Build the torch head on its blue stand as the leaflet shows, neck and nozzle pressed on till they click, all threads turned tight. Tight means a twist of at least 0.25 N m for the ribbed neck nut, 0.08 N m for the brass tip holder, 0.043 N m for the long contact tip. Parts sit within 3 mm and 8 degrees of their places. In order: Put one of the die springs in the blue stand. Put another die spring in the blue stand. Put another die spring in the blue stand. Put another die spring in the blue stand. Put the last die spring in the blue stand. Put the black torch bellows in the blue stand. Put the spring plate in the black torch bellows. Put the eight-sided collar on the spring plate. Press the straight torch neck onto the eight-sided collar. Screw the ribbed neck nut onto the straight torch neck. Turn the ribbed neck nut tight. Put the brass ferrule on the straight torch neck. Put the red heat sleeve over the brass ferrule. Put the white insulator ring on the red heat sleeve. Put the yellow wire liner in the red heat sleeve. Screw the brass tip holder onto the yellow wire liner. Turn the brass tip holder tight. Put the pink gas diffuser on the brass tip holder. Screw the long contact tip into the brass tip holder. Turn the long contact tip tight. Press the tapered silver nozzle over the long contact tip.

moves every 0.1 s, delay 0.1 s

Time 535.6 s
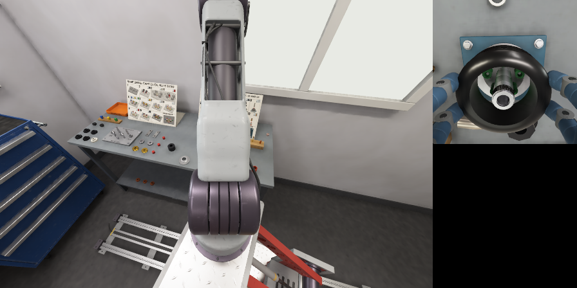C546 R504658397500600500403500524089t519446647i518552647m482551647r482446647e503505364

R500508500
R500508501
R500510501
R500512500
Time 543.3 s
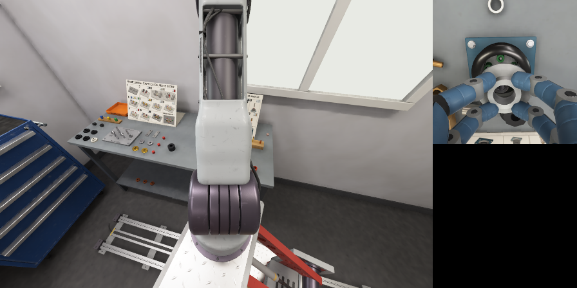C546 R503647397500600500403500524016t519483646i518515646m482515646r482485646e503498357

R500500500
hold
hold
R500502500
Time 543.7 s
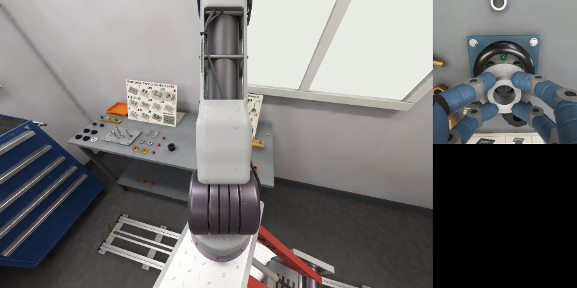C546 R504648397500600500403500524016t519483646i518515646m482515646r482485646e503498358

R501503501
R501503501
R500503500
R500505500
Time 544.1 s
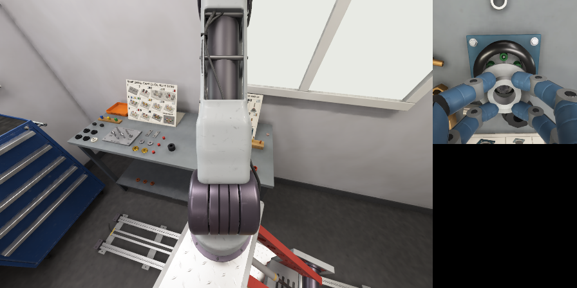C546 R504649397500600500403500524016t519483646i518515646m482515646r482485646e504499359

R500506500
R500505500
R500504500i501487496m501488495r501513495
R500503500
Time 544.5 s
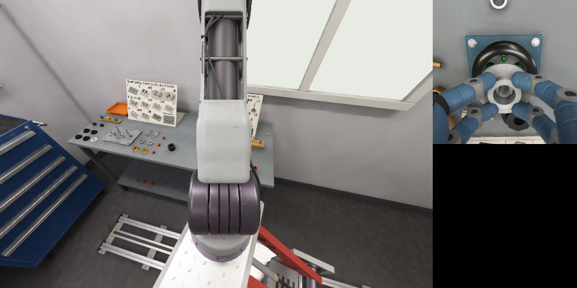C546 R504651397500600500403500524016t519483646i518515646m482515646r482485646e504500360

hold
hold
hold
R500509500
R500519500
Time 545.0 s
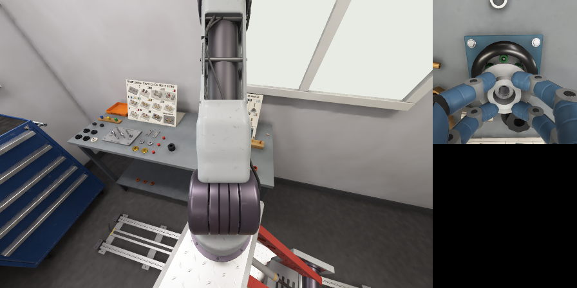C546 R504652397500600500403500524016t519483646i518515646m482515646r482485646e504501361

R500525500
R500523500t499510496i501487495m501488495r501512495
R500518501i501487495m501488496r501512495
R500512500i501487495m501488496r501512496
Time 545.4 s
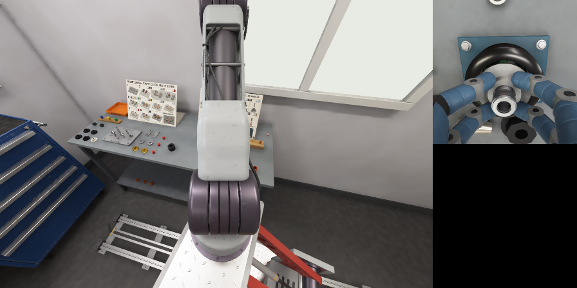C546 R504660397500600500403500524016t519483646i518515646m482515646r482485646e504508366

R500506500i501487495m501488496r501512496
R500502500i501487495m501488495r501512496
Ri501487495m501488495r501512495
Ri501487495m501488495r501512495
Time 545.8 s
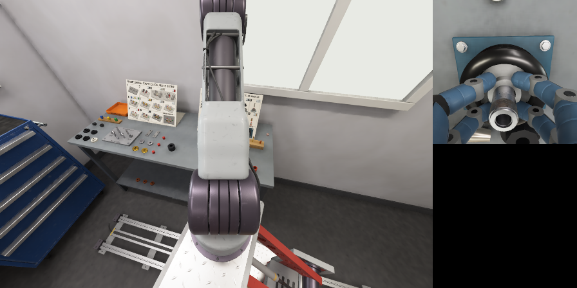C546 R504664397500600500403500524015t518483646i518515646m482515646r482485646e504510368

Rt500507498i501490497m501491497r501509497
R500500500500501500500t500502499i500497499m500497499r500503499
Rt500499500i500501500m500501500r500499500
R500500500500501500500
R500500500500501500500m500501500
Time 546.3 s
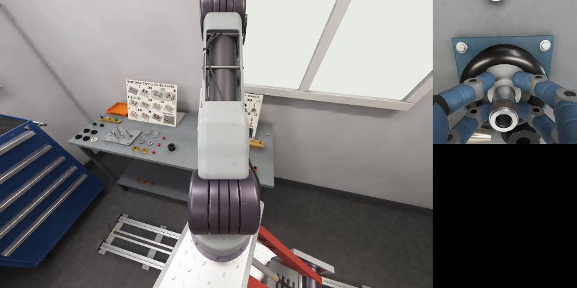C546 R504664397500600500403500525018t519482646i518516647m482516646r482483646e504510368

R500500500500501500500t500499500i500501500r500500499
R500500500500501500500m500501500r500499500
R500499500500501500500
R500497500500501500500
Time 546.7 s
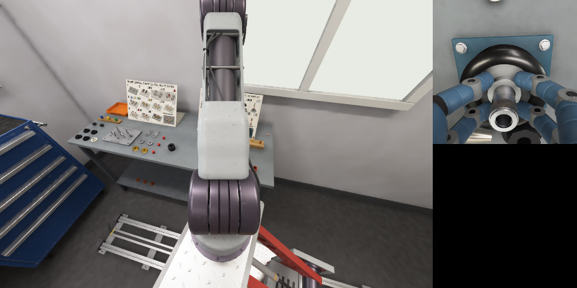C546 R504664397500600500403500526021t519481646i518518647m482517646r482482646e504510368

R500489500500499500500
R500484500500497500500
R500487500i500502500m500502500r500499500
hold
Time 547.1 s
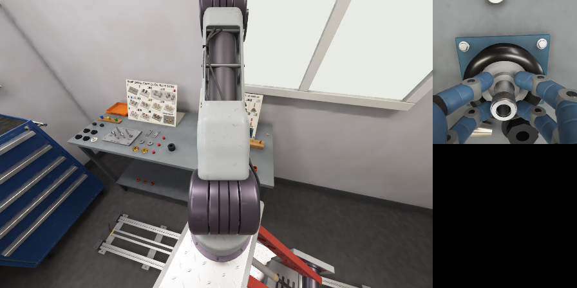C546 R504660397500600500403500525021t519481646i518518647m482518646r482482646e504507366

Rt500499500i500502500r500498500
Rm500501500
R500499500t500498500i500502500m500502500r500498500
R500489499t500495500i500505500m500506500r500495500
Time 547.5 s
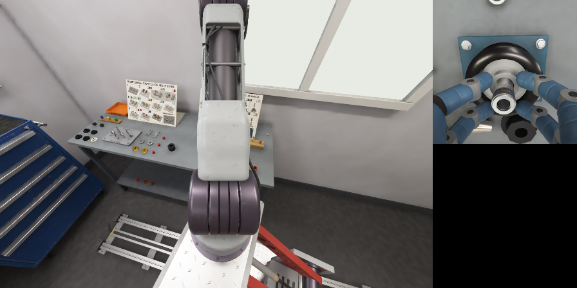C546 R504659397500600500403500524025t519480646i518520647m482520646r482480646e504506365

R500478501t500492500i500509500m500509500r500492500
R500474509t500490500i500511500m500511500r500489500
R500479520500501500500t500489500i500511500m500511500r500489500
R499495533500502500500t500489500i500511500m500511500r500488500
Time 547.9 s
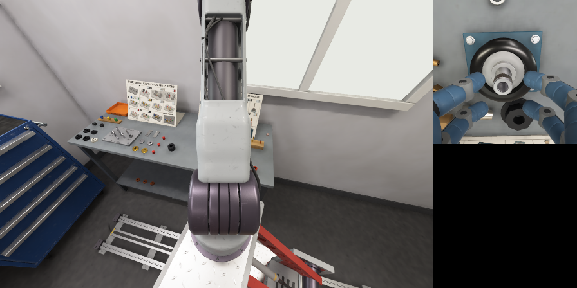C546 R504650400500600500403500524044t519470646i518530647m482530646r482470646e504501361

R499511543500503500500t500491500i500509500m500509500r500490500
R499520547500503500500m500506500
R499520545500503500500r500497500
R499522538500503500500i500502500
